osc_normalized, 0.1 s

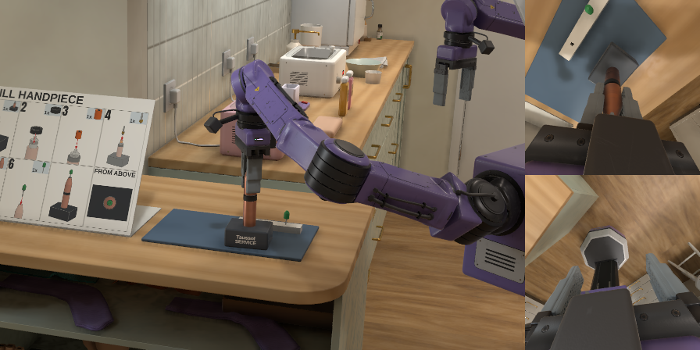R 397 -149 266, 0 0 -100, 0 -100 0, 94. L 489 403 135, 0 0 -100, -88 47 0, 26. Base. Camera -739 1568 676, 68 -67 -29, -69 -72 4

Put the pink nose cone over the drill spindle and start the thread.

[0.000, 0.000, 0.000, 0.000, 0.000, 0.000, -1.00, 0.000, 0.000, 0.000, 0.001, 0.000, -0.324, 0.66, 0.000, 0.000, 0.000]
